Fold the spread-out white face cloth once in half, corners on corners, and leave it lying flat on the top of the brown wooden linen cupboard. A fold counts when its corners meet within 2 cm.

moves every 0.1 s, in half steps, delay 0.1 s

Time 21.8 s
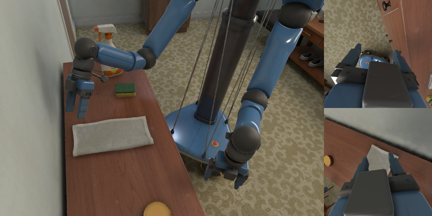C547 R432651379481582446423522560060e491643461 L564677333496600494404498527094e602646403

hold
hold
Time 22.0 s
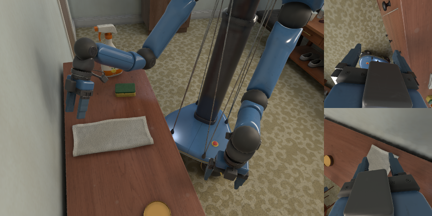C547 R432651379482582446423522560060e491643460 L564677333496600494404498527094e602646403

R502498501
hold
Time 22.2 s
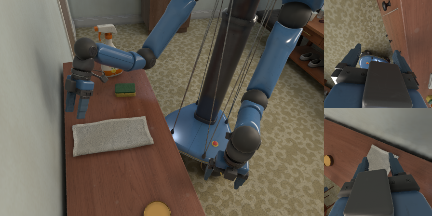C547 R432651379482582446423522560060e491643460 L564677333496600494404498527094e602646403

hold
R500500500
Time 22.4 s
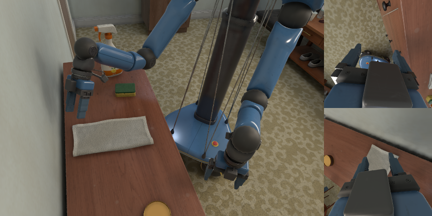C547 R432651379482582446423522560060e491643460 L564677333496600494404498527094e602646403

hold
hold
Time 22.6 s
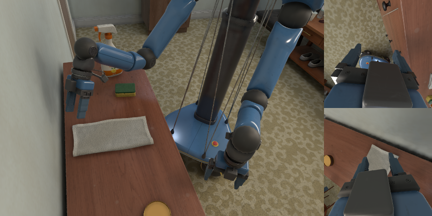C547 R432651379482582446423522560060e491643460 L564677333496600494404498527094e602646403

done
